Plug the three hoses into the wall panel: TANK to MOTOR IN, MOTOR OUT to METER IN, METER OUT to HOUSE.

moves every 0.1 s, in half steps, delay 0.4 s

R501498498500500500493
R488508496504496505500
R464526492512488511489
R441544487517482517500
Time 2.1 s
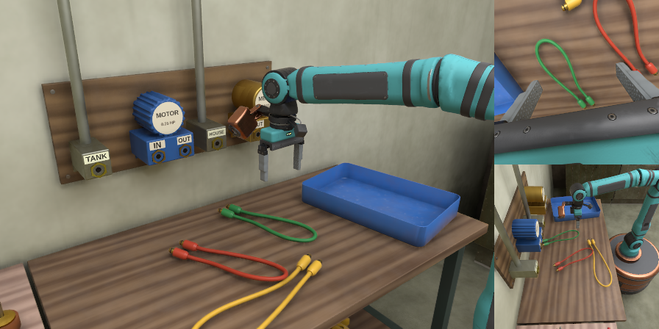C521 R523605500500600500423500436110

R424556482521478522491
R415560481522476528500
R412562479522474531490
R413562477521474532500
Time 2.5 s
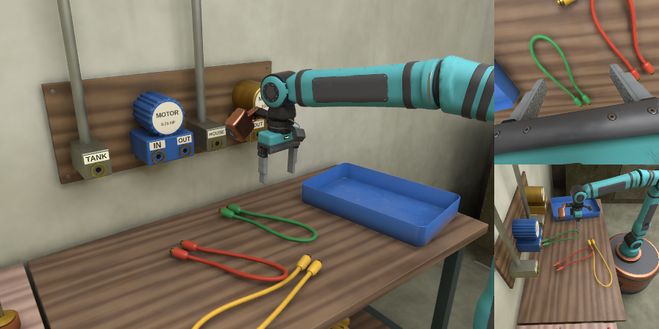C521 R521606500497600502425500434094

R412562476519474531491
R412564476518474533500
R409564476517474534491
R410566475514474535500
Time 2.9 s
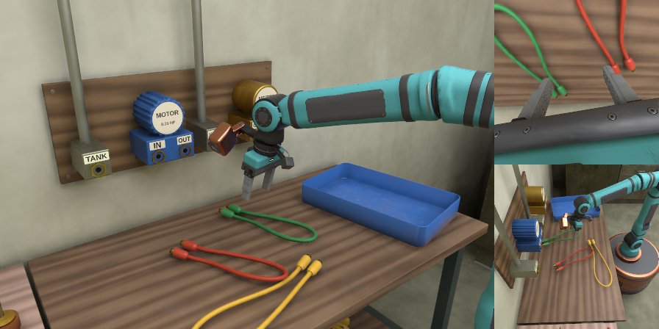C521 R504618497479597515437498422075

R411566473513476537491
R415566471510476534500
R419562472508478533500
R427556475508480530494
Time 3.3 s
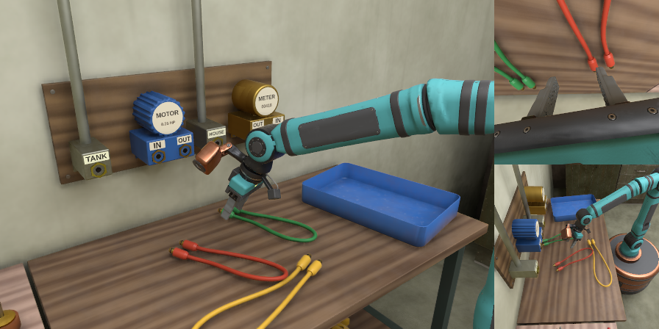C521 R488630492458588520451497413057

R438552483506482526500
R451540489505486521500
R472524497
hold
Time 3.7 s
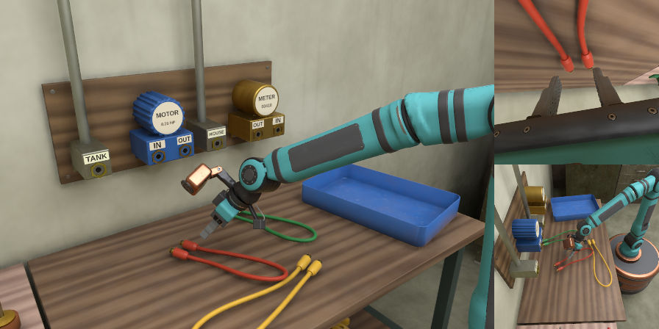C521 R474641488440578518464494407048

R500498500500498503500
hold
hold
R501496498
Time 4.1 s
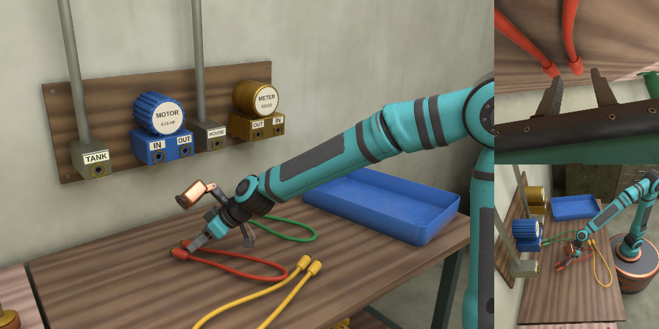C521 R464649486429569515473493404042

R498502499500502500500
R492520501
R482538504500502500500
R468542507500502500500
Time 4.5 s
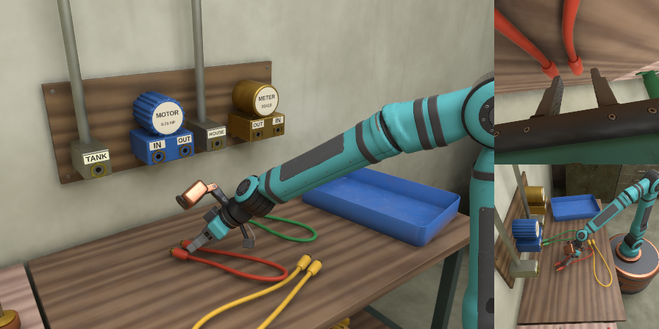C521 R464649486428568515474493404042

R460536508
R459524510
R467516508
R481506506
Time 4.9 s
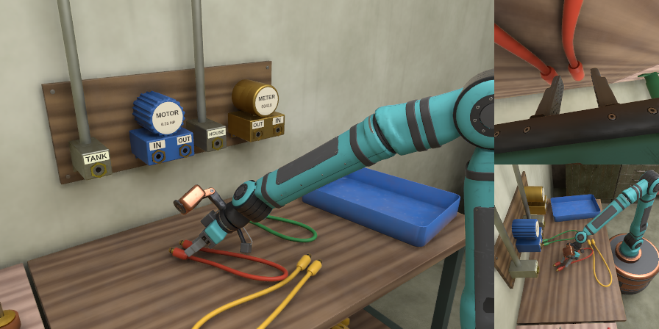C521 R462653486429568515473493404042

R493502503
hold
hold
hold
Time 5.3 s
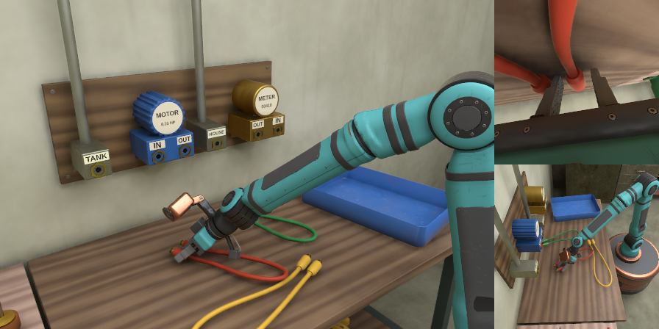C521 R454659488429569516472493404042

R501496498500500500460
hold
hold
hold
hold
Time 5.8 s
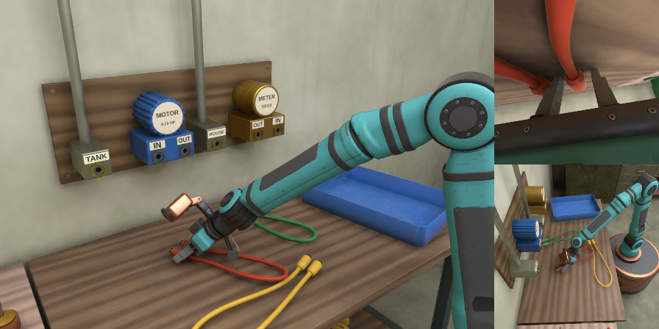C521 R454659488429568516472493404042

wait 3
R504494501
hold
hold
R503496500
hold
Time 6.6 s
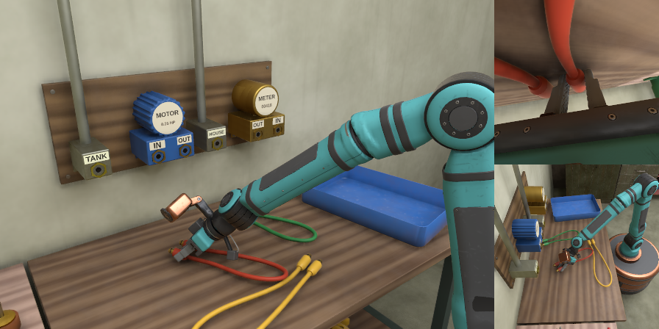C521 R454659488429569516472493404024

hold
R502472497500502497500
R499450492499506494500
R488434486499508492500
R476438482497510490500
R463440483497512488500
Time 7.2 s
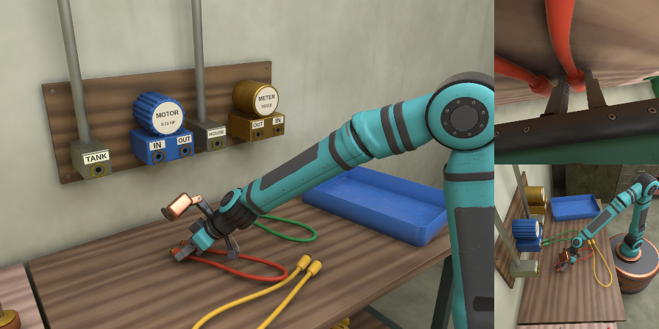C521 R454659488429569516472493404024

R455434480497514488500
R449426478499518487500
R444416475502524487500
R443408474505528486500
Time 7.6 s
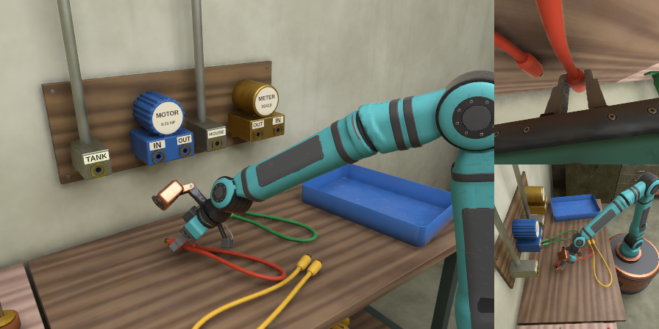C521 R452650486433572518468494405024

R441404472508532486500
R444400472511534485500
R446398469512536487500
R450398464512538487500
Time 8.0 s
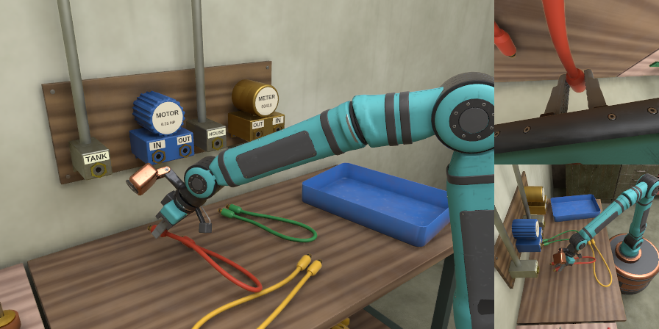C521 R443638482441577524458496409024

R452400461512538487500
R453402459511536485500
R456412468511532485500
R460428484508528486500
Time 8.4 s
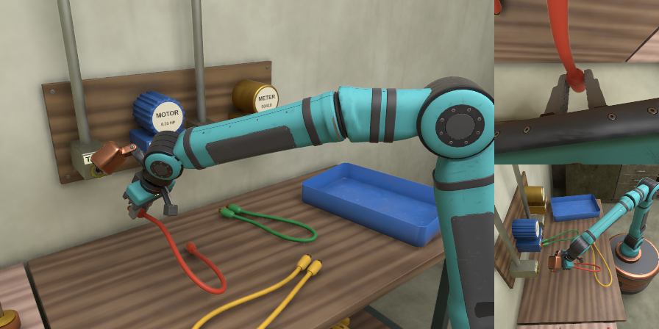C521 R432621477454580539440505420024

R472450497505522489500
R487472501
hold
hold
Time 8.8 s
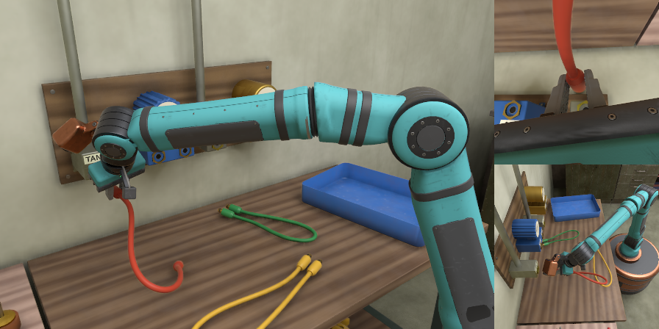C521 R422602470474580554424517438024

hold
hold
hold
hold
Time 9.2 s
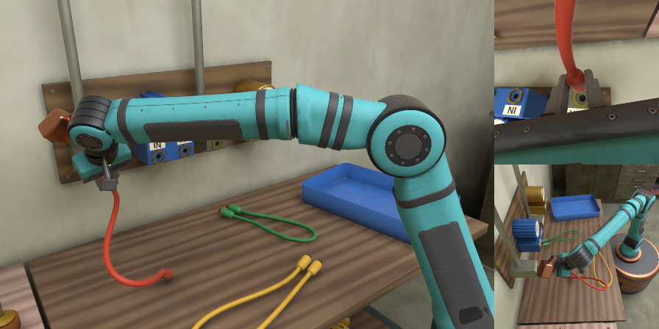C521 R419597470481580557420521444024

R502496501
R502498501498500499500
hold
hold
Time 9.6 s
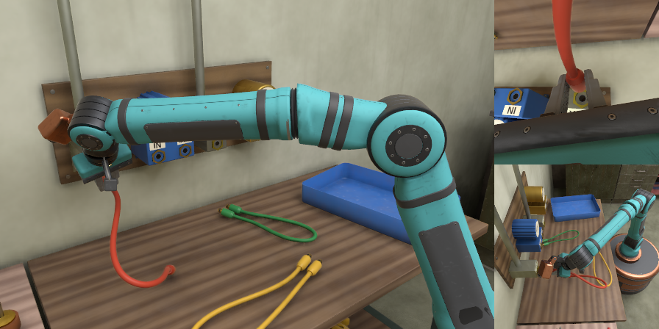C521 R419597470481579557420521444024

hold
R498488513
R491482526498500499500
R483482537496502499500
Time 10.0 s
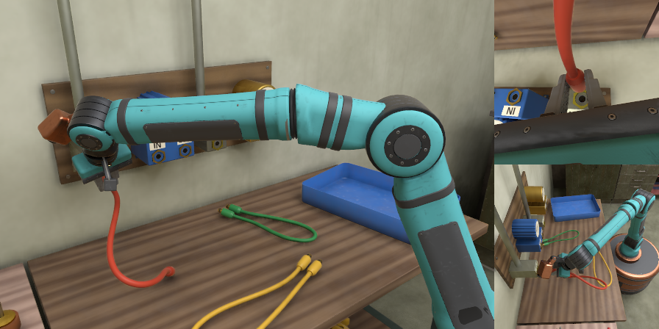C521 R419598470481580557420521444024

R479486536
R482490529
R488494521
R492494514
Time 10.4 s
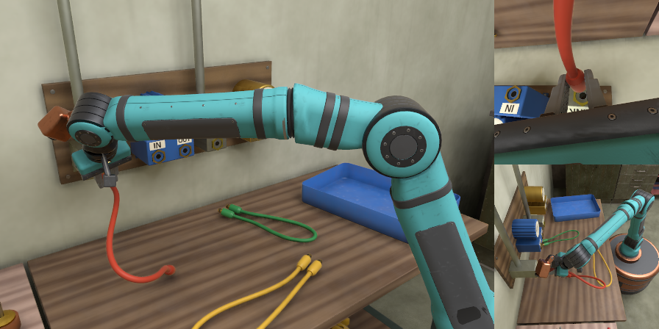C521 R417596473481580557420521444024

R493496513
R492496514500498500500
R492498514
hold
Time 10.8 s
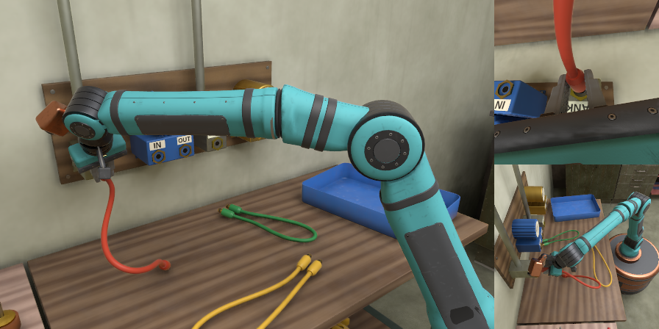C521 R414595478481581556419520444024

R498496506502500501500
R499496504
hold
hold
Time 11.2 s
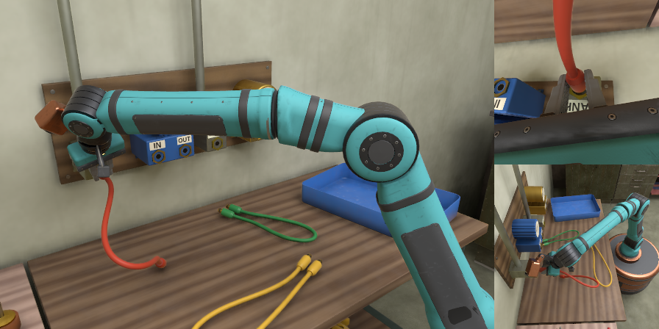C521 R412595480481581556420520444024

R499496509
R495496514502500501500
R492498519
R490498520503498502500
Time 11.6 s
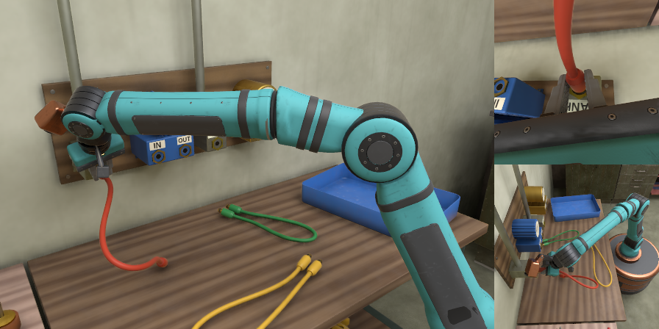C521 R412596480481580557420521444024

R486498522
R485498524505498504500
hold
hold
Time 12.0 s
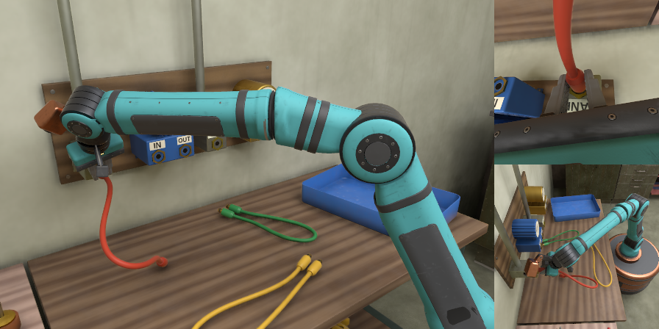C521 R412596481482580556420521444024

R496498509502498504500
R500496503500498503500
R504496498499500502500
R508494496
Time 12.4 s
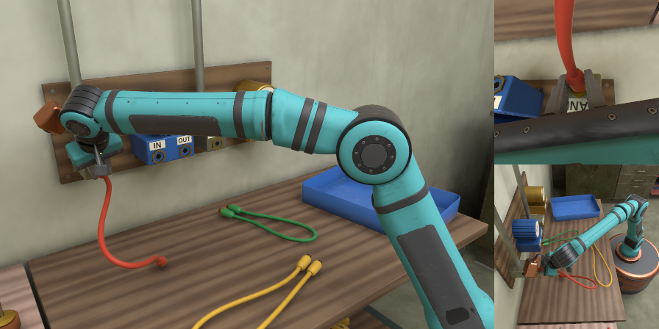C521 R411596482482581556420521444024

R508494496
hold
hold
R507496497500500500522
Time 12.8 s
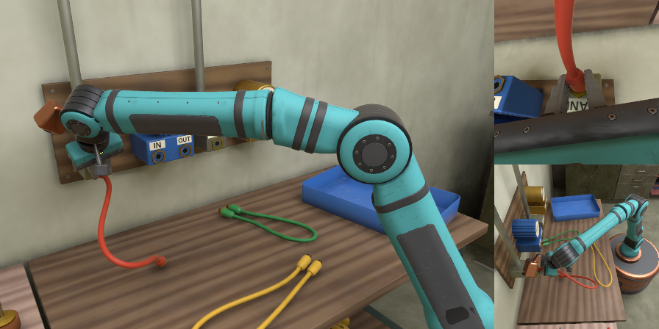C521 R411596482482581556420521444024

hold
hold
hold
R509488491
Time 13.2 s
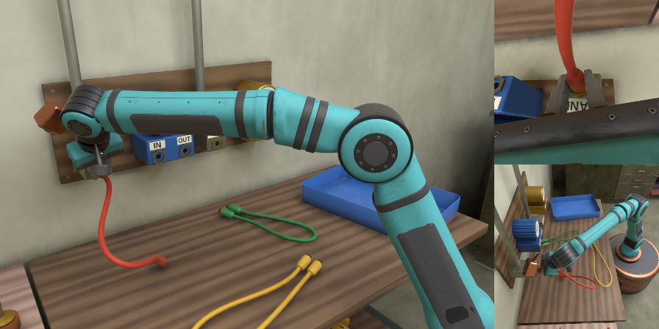C521 R411596482481581556420520444026

R517468473498502499500
R540454458493506503500
R568456450486510505500
R596474456479514509500
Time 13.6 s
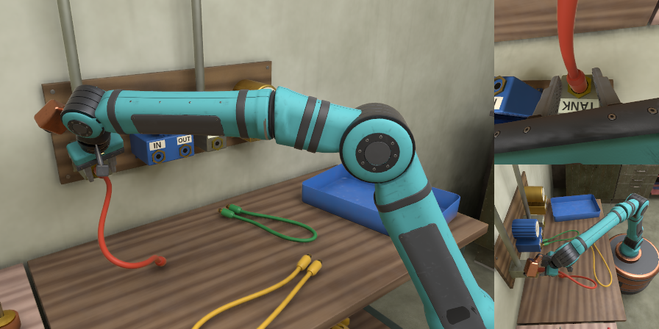C521 R411596481481581556420521444046

R613498466473518510500
R615526474470520511500
R608552477471518509500
R595572477475516507500
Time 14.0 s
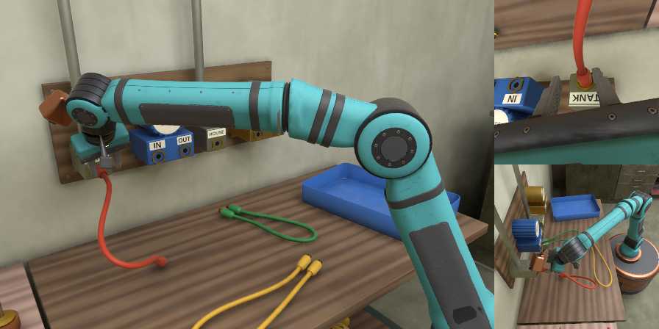C521 R417590475482582554418518446046

R584588476478514504500
R567600479480512498500
R553610481481512492500
R535616486482512487500
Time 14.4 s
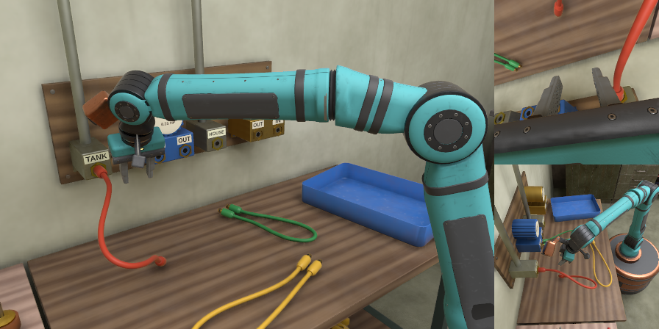C521 R439595469481590540411502454046

R521620491482512484500
R506614502480514483500
R493602517476518482500
R478582531473524483500
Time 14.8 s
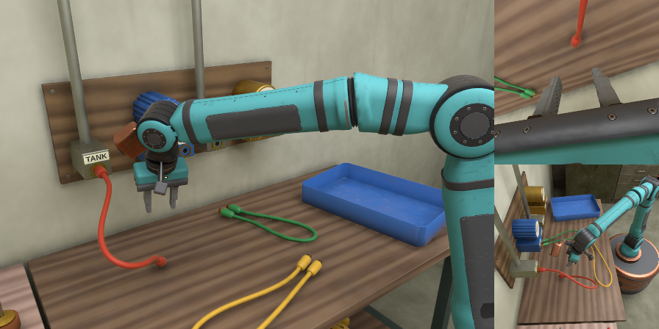C521 R450614466486594530408498462046

R470564542471528486500
R466550544473528490500
R468538541476526495500
R476526530481518499500
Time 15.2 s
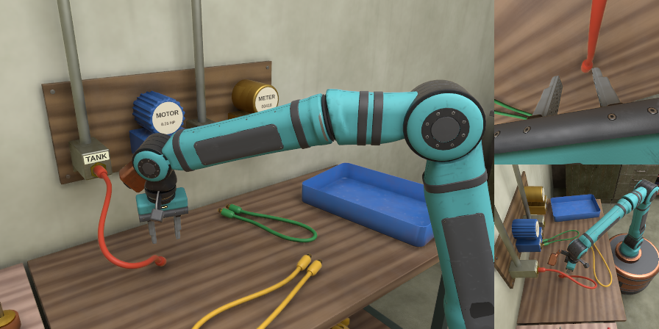C521 R451632466496598520405503469046

R488514516490510500500
R496502505
hold
hold
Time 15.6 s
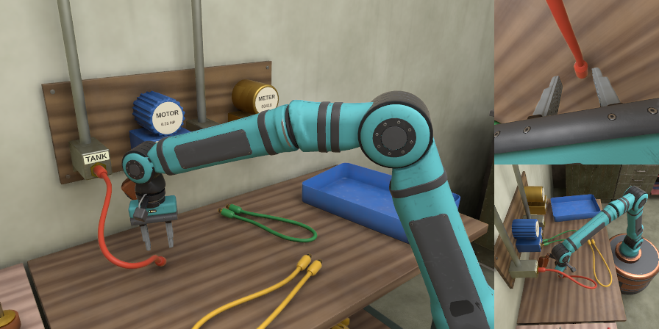C521 R445643473505600503401506485046

hold
R503514492503504500500
R506532485506508499500
R507546487507508500500
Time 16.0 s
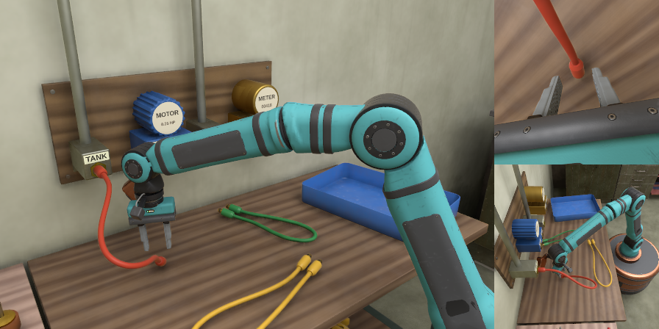C521 R443645475506600498401505489046

R506546499504506501500
R504540508
R503534510
R504520505
R503508502
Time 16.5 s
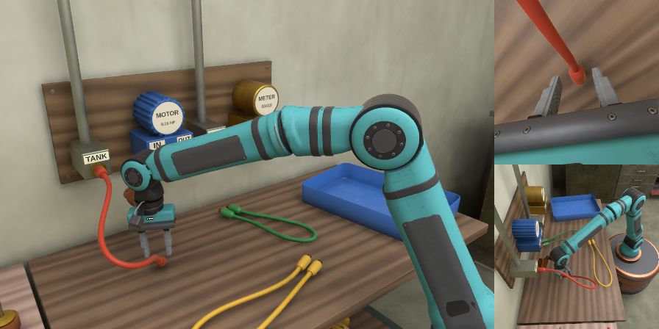C521 R443650474506600500400506493046

hold
R502498501
R502498501500500500460
R502498501500500500460
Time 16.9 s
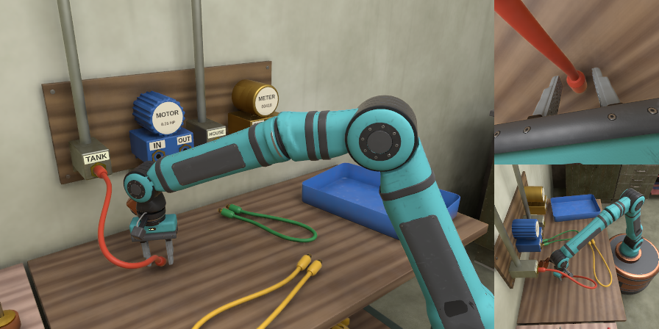C521 R444657475506600501400506494046

R503496500500500500460
hold
hold
R501498498500500500460
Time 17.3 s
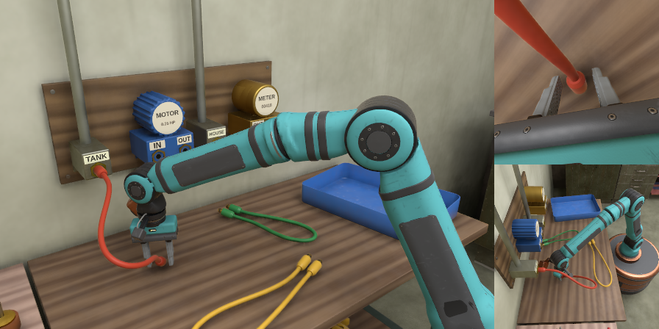C521 R444657475506600501400506494046

R501498498500500500476
hold
R502498501
hold
hold
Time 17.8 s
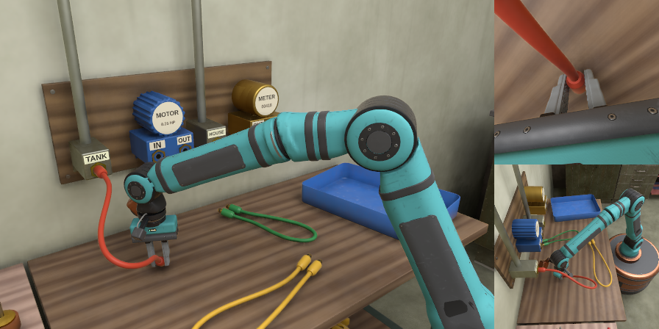C521 R444657475506600501400506494024

R506474502504496501500
R510450503510490503500
R516426504519482504500
R524420508525478506500
R525424510530474507500
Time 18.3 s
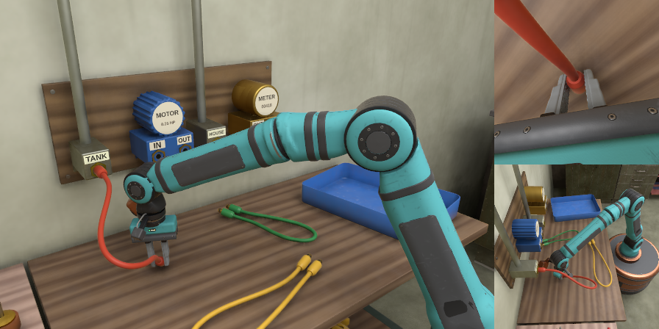C521 R444657475506600501400506494023

R527424514531474508500
R523422516531474508500
R519418518530472509500
R514412522530472509500
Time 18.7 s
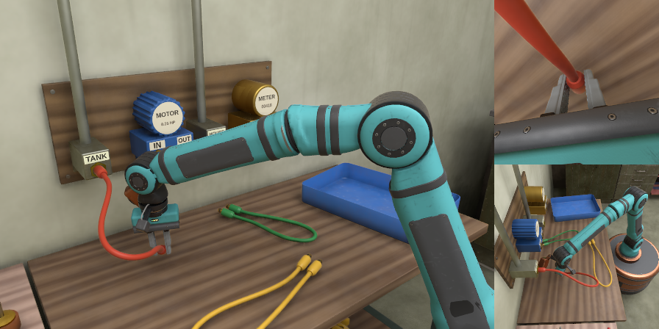C521 R445649476504600509401505487023

R513406527530472509500
R511402533529472508500
R513398534529472508500
R510396537527472510500
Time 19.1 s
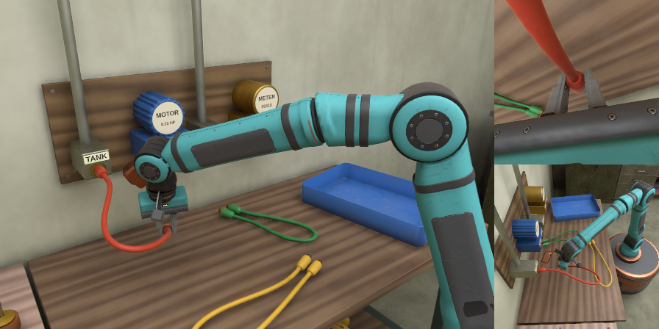C521 R450634479496595530405505470023

R510398537527472510500
R504412540525476510500
R495434538520480510500
R493462527513488507500
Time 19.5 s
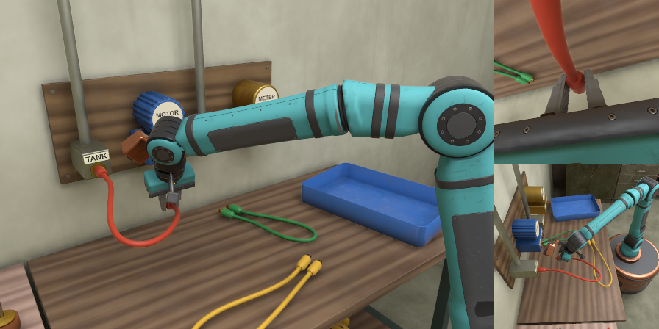C521 R451619483486589543410507457023

hold
hold
R504496498500498500500
hold
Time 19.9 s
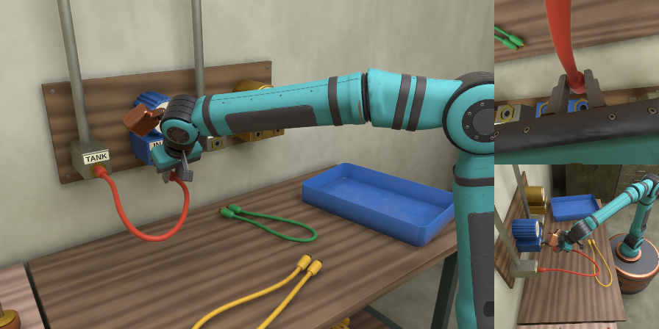C521 R452601491472579554418510444023

hold
R496488512498498499500
R490480527
R482478539
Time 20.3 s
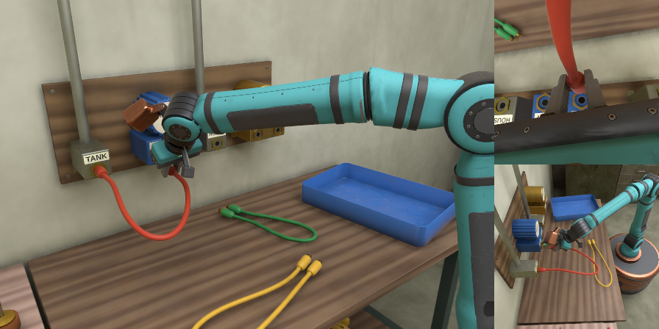C521 R451599493470577556419511442023

R479484539
R482490532
R488494523
R493494517
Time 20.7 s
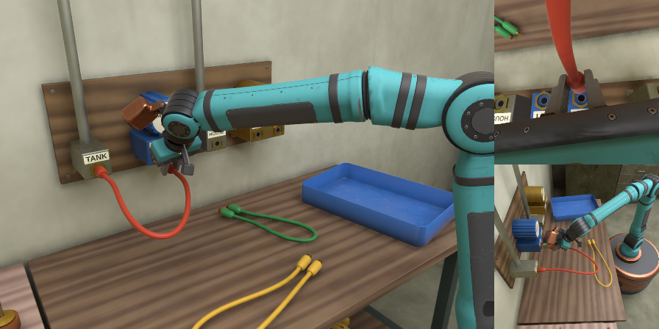C521 R450598495470578555420511441023

R493494513
R493498513
R492500514
R491498516
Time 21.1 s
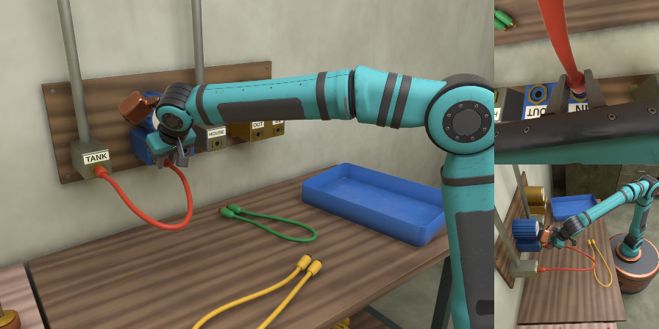C521 R446597501470578555420511441023

R489500519500498503500
R486500519502498504500
R486500519
R484500523505498504500
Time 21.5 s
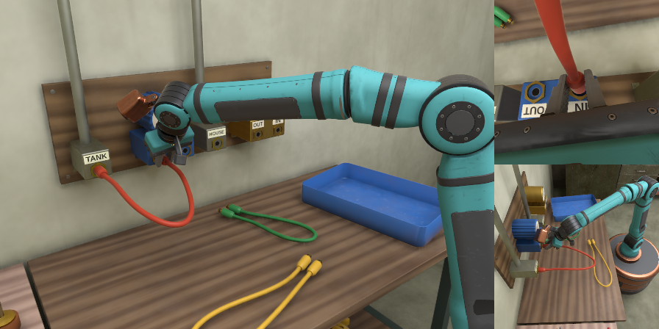C521 R445596503470578555420511441023

R484500523
hold
R489500519
R493500513503496502500
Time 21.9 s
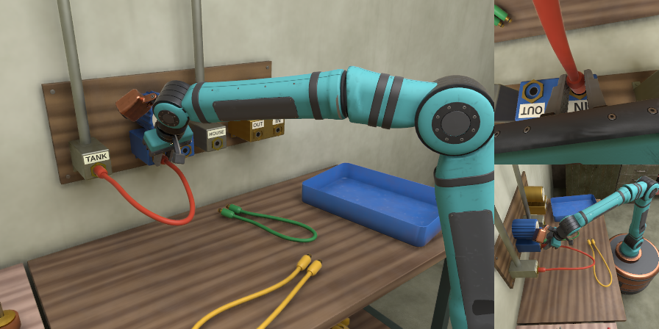C521 R444596505470578555420510441023

R498498503500498500500
R501498498
R505496496498498499500
R505496496
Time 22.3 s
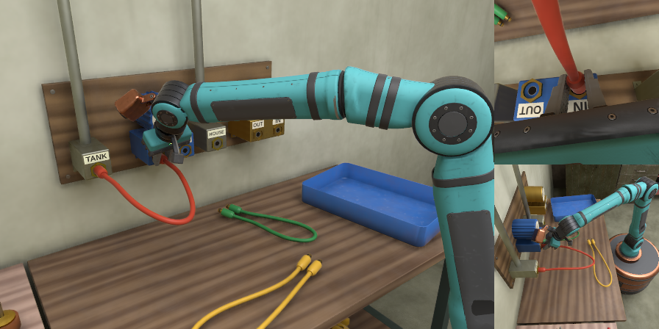C521 R443596505470578555419511442024

hold
hold
R504498498498500499523
hold
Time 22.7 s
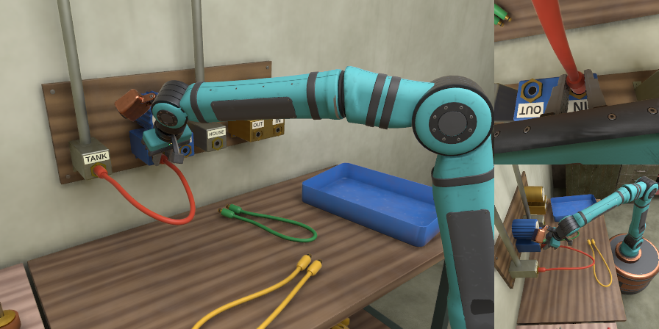C521 R444596505470578555420511442024

hold
hold
R510486490
R521468474499502502500
R543452454499510504500
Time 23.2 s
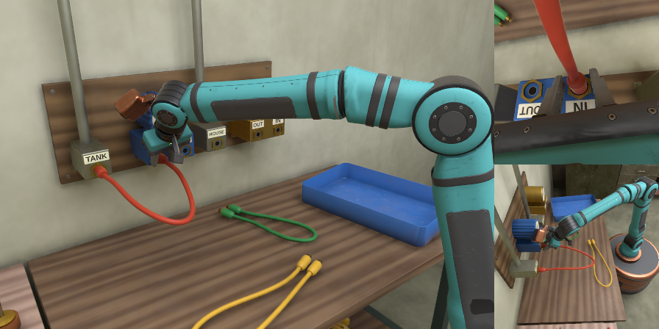C521 R444596505471578555420511442047

R569454441500522510497
R588470440502532511500
R601488445502540514500
R604508452503542512500
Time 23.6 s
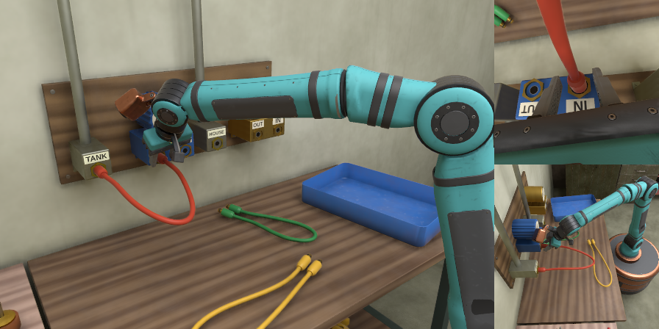C521 R445595503471579554420511442047

R608524457503544512500
R608536457503544510500
R609548458503544507497
R608560459505542504500
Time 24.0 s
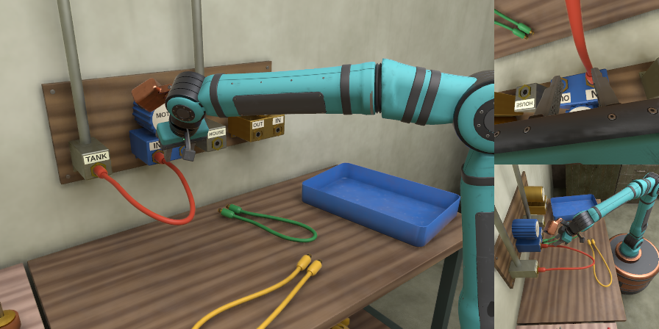C521 R458589493475576560410505456044

R607570461504542501500
R605578464504540501500
R602582465503540500500
R599586465502538497500
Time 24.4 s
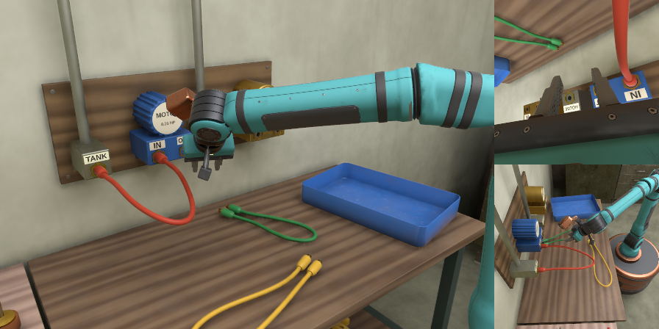C521 R475594486485574566402499479044

R596588466502538497497
R595588465502536497500
R596588463502536497500
R594588462501536496500
